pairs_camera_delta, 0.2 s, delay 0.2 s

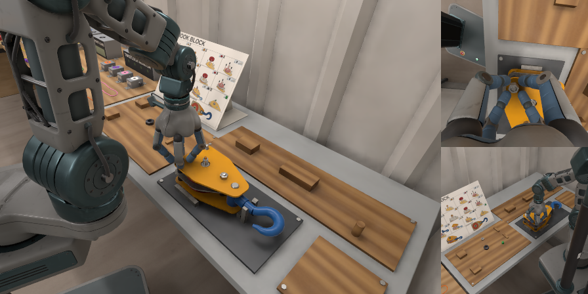R -108 28 697, -5 80 60, 99 -2 10, 29, tips 0 -24 158, 24 0 157, 0 24 158, -24 0 157. Base. Camera 540, 5 -80 -60

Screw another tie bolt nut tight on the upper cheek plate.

position x=+0 y=+0 z=+0 rotation rx=+2.6 ry=-43.3 rz=-32.7 grip=+1 thumb thumb_x=+0 thumb_y=+0 thumb_z=+0 index index_x=+0 index_y=+0 index_z=+0 middle middle_x=+0 middle_y=+0 middle_z=+0 ring ring_x=+0 ring_y=+0 ring_z=+0 | base forward=+0 left=+0 turn_left=+0.0
